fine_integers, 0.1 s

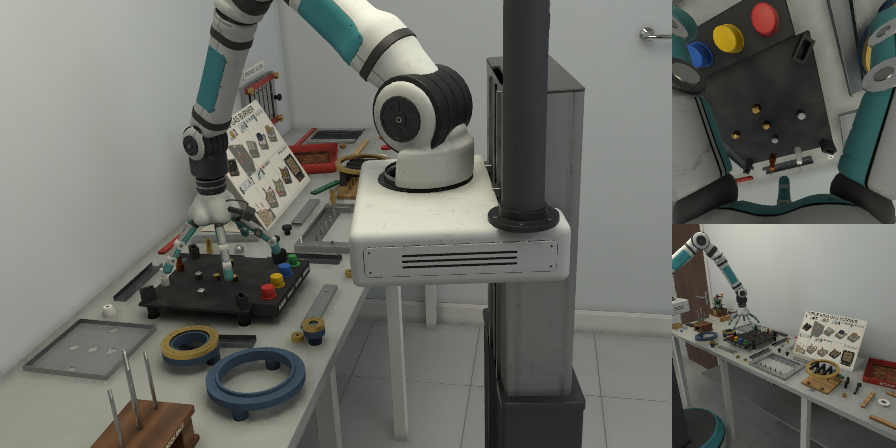R 482 -274 122, 2 0 -100, 100 5 2, 158, tips 0 -115 129, 109 -35 131, 68 94 130, -68 94 130, -108 -35 132. Base. Camera 79 1077 735, 11 -92 -37, -99 -8 -8
48158,-27374,12194,21506,22716,178,15810,0,-11457,12851,10914,-3543,13093,6812,9369,13041,-6759,9369,13043,-10814,-3511,13156,0,0,0

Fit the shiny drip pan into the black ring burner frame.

48424,-27224,12175,21557,22669,183,15810,0,-11479,12826,10997,-3561,13014,6765,9330,13041,-6769,9369,13041,-10973,-3588,12999,0,0,0
